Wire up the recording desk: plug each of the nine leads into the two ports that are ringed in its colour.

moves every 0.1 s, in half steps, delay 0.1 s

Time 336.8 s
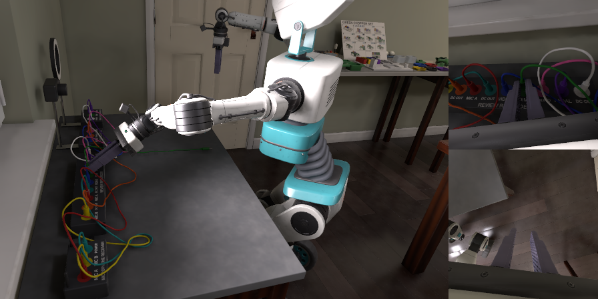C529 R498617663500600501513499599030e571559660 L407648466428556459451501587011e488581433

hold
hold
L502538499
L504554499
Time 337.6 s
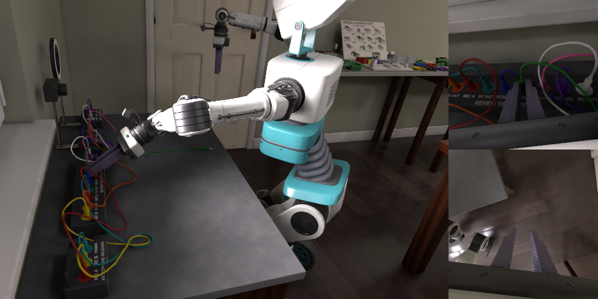C529 R498617663500600501513499599030e572559660 L407650466427554458451501587011e487583434

L499494503
L499490503
L499494503
L499498503
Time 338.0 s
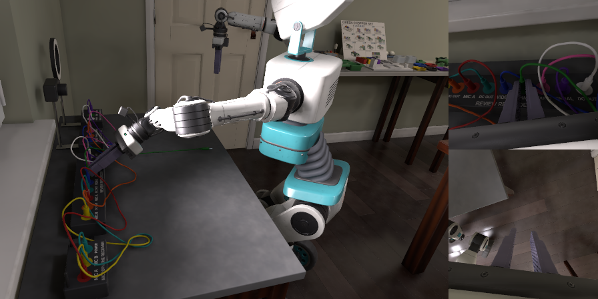C529 R497617662501600501513499599030e571559659 L407650466429558460451501587011e488582433

L499500503
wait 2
L499496503
L499490503
hold
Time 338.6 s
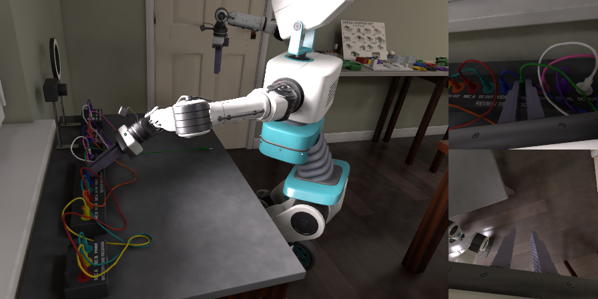C529 R497617662500600501513499599030e572559660 L407650466429558459451501587011e488582433

hold
L499502503
L499510503
hold
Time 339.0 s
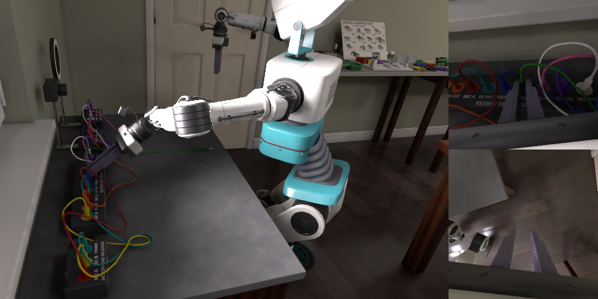C529 R498617662500600501513499599030e571559659 L407650466429557459451501587011e488582433

L499506503e499494503
hold
hold
hold
